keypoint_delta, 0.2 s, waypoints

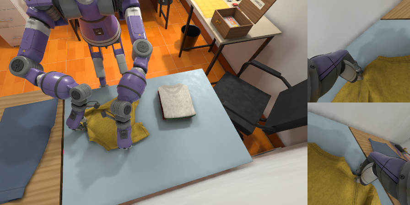R -343 742 247, 0 100 0, -54 0 -84, 0, tips 15 35 125, 22 49 125, 3 48 126, -13 47 122. L -121 742 164, -1 100 0, -13 0 99, 0, tips 14 -36 125, 21 -50 126, 4 -49 126, -13 -47 122. Base. Camera 758, 3 88 48, 100 -4 0

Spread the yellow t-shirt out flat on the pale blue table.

R500496501500500501500500501t502515495i498492497m501496498r500500500 L501498501501500501501500501t503486496i499505498m500504498r500500500 B500500500
